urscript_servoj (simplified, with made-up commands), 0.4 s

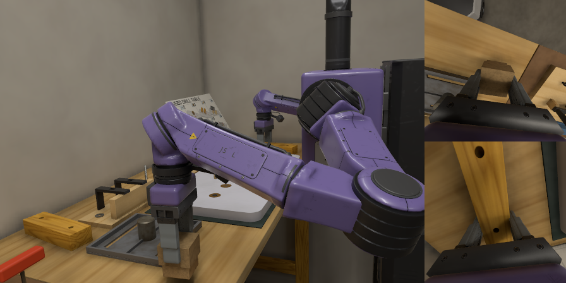R joints 145 118 45 109 -63 -130 63, 347 -548 23, 0 0 -100, 30 95 0, 57. L joints 135 118 56 129 -50 -137 70, 317 458 66, 0 0 -100, -5 100 0, 57. Torso joints 711. Base. Camera 63 969 363, 33 -93 -20, -95 -32 -6
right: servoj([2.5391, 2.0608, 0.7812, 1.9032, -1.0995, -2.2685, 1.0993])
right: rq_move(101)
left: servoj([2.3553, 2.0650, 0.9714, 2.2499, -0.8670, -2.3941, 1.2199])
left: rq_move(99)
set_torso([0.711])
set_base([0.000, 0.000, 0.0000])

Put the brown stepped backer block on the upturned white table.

right: servoj([2.5370, 2.0573, 0.7829, 1.9023, -1.0933, -2.2715, 1.1026])
right: rq_move(128)
left: servoj([2.3612, 1.7830, 0.9160, 2.4344, -0.7925, -2.2096, 1.5129])
left: rq_move(126)
set_base([0.000, 0.000, 0.0002])
